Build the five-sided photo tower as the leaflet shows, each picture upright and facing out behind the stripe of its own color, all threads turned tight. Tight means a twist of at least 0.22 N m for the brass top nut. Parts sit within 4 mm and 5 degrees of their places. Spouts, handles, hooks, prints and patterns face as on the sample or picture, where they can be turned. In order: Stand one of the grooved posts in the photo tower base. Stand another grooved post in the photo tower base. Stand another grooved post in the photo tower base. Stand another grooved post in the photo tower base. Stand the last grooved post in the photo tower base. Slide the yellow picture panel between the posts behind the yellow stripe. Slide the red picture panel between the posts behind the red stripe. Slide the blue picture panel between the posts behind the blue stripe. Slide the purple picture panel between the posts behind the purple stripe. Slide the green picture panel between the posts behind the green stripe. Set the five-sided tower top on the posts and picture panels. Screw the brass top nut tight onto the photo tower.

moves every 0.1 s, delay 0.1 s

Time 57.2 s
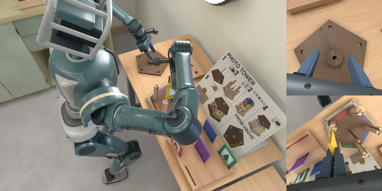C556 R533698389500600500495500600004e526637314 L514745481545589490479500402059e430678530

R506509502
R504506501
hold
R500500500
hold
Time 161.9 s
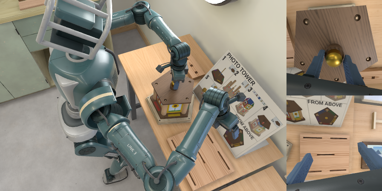C556 R576698340538592498557475422096e511666284 L535717406499600499475501597040e498665473

L500500500500445500500
L500500500500445500500
L500500500500446500500
L500500500500446500500
L501499500500446500500
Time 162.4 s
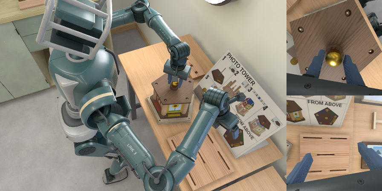C556 R576698340538592498557475422096e511666284 L535717407500600499404500529040e498662473

L501499500499446500500
L500500500499446500500e498491501
L500500500500445500500
L500500500500445500500
L500500500500446500500
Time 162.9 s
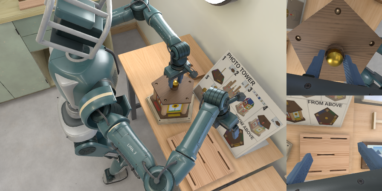C556 R576698340538592498557475422096e511666284 L535717406500600499425500434040e497658472

L500500500500446500500
L500500500499446500500
L500500500499446500500
L500500500500445501500
L500499499500445501500
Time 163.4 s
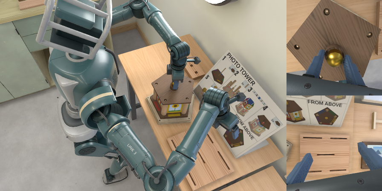C556 R576698340538592498557475422096e511666284 L535717407499600500517500401040e497655471

L500499500500446500500e497488496
L500500500500446500500
L500500500500448500500
L500500500500456500500
L500500500499466500500
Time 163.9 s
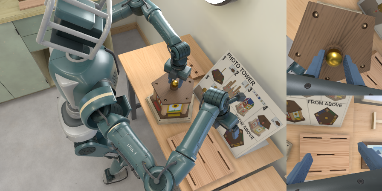C556 R576698340538592498557475422096e511666284 L535717407499600500590501456040e495649469

L500499500499482500500
L500499500500494500500
hold
hold
L500501500500501500485
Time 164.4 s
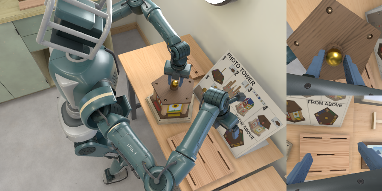C556 R576698340538592498557475422096e511666284 L535717406499600500596500472040e495648469

hold
L500500500500500500500
hold
L501500500500504500500
L501500500500522500500
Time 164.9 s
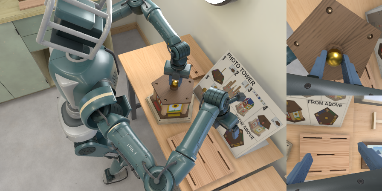C556 R576698340538592498557475422096e511666284 L535717406499600500595501470031e495649469

L501500500500540500490
L500500500500550500500
L500501500500554500500
L500501500500555500500
L500501500500556499500
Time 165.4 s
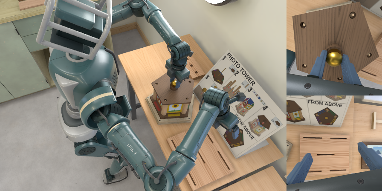C556 R576698340538592498557475422096e511666284 L535717406499600499536500407031e496654471

L500501500500556499500
L500501500500555499500
L500501500500552499500
L500501500500546499500
L500501500500527499500
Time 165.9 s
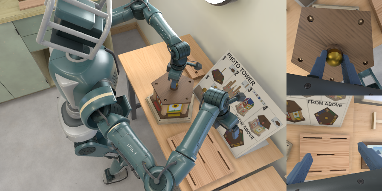C556 R576698340538592498557475422096e511666284 L535717406499600499444499417031e497658472

L500501500500510499500
hold
hold
L500501500500520500500
L500501500501536500500
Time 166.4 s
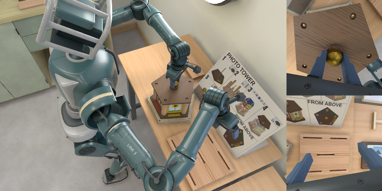C556 R576698340538592498557475422096e511666284 L535717406499600499429499429031e497659472

L500501500501528500500
L500501500500512499500
hold
hold
L500501501501522500500
